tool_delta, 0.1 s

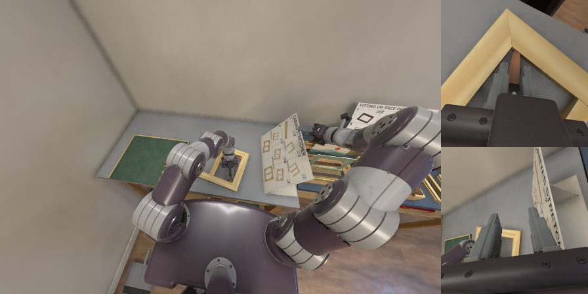R 399 534 456, -28 62 74, 86 50 -9, 40. L 58 856 359, 6 80 -60, -99 -1 -11, 19. Base. Camera 881, 0 83 56, 100 0 0

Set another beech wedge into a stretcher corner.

R500500500500500500500 L500500500500500500515 B500500500
